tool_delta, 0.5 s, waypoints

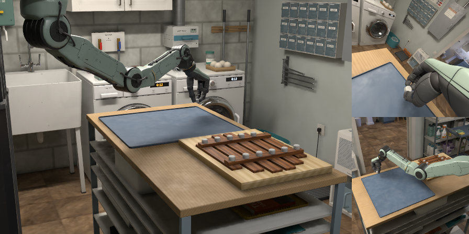R 100 480 2072, 1 100 1, 74 -1 67, 13, tips 20 39 148, 30 72 150, 8 71 150, -13 49 71. Base. Camera 568, 0 27 96, 100 0 0

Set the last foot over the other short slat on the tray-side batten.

R377472491501500500487t501509497i499495498m500495498r500501496 B500500500
